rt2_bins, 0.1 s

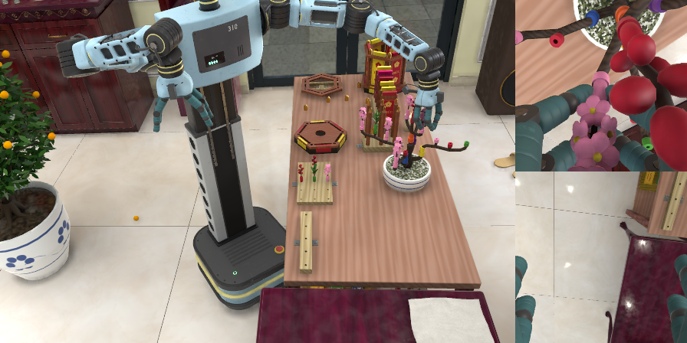R 456 -286 569, 0 0 -100, 47 88 0, 112, tips 19 -66 131, 19 66 131, -19 66 131, -19 -66 131. L 570 486 284, 18 -1 -98, -24 97 -6, 6, tips 18 9 131, 19 -12 131, -19 -6 130, -19 4 130. Base. Camera 1416 -566 1197, -69 34 -64, 51 86 -9

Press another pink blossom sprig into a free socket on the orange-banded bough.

0 128 128 128 128 128 128 0 128 128 128 128 128 128 128 128 128 128 128 128 128 128 128 128 128 128 255 128 132 129 128 123 130 128 123 130 128 133 130 128 128 128
